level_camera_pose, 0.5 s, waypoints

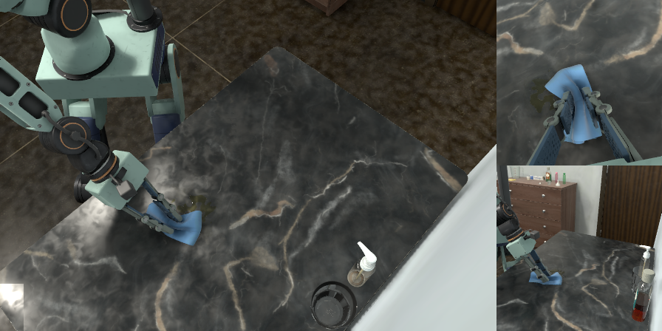R -215 821 305, 46 85 -25, -49 1 -87, 23. Camera 849, -5 88 47, 100 5 0
R446705326546585475451501413023

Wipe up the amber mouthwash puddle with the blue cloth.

R450706319545585474451499413043
